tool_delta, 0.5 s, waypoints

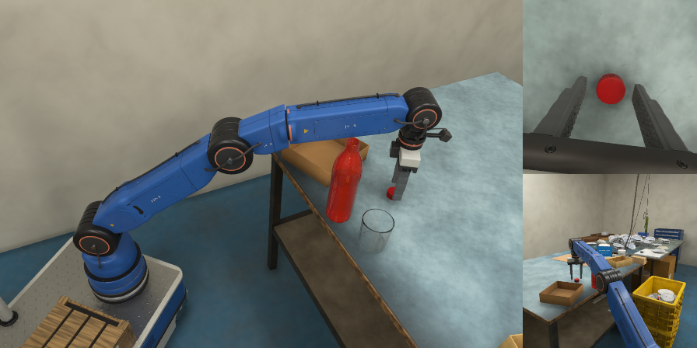R 410 822 842, 3 100 0, -21 1 -98, 61. Camera 856, 1 68 74, 100 -1 0

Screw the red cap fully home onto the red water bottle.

R495501520500496500500
